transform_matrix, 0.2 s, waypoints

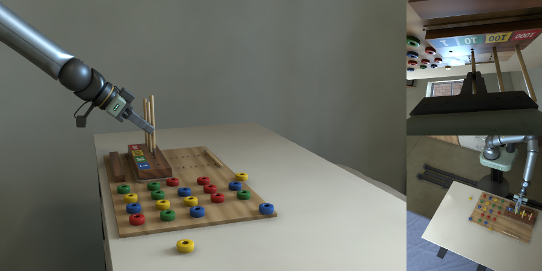R 516 401 119, 76 -1 -65, 1 100 0, 9. Base. Camera 352 -701 371, 26 93 -24, 96 -27 -2
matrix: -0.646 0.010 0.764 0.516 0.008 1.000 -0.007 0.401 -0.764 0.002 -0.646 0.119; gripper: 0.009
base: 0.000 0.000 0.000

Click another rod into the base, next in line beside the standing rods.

matrix: -0.645 0.015 0.764 0.515 0.012 1.000 -0.009 0.401 -0.764 0.003 -0.645 0.098; gripper: 0.000
base: 0.000 -0.001 0.000
